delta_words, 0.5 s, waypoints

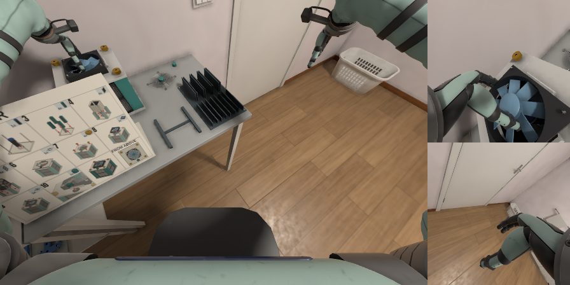R 322 281 470, 0 100 -3, 54 3 84, 69, tips 12 -2 104, 18 80 105, 3 80 105. L -476 318 508, 2 100 -1, 53 -2 -85, 81, tips 15 10 103, 18 -88 105, 3 -87 105. Base. Head 0 52. Camera 516, 0 87 49, 100 0 0

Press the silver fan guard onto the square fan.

R right 0 tipaway 0 open 1t500500500i500501500m500501500 L left 1 up 47t500500500i500501500m500497500 B500500500 E500499
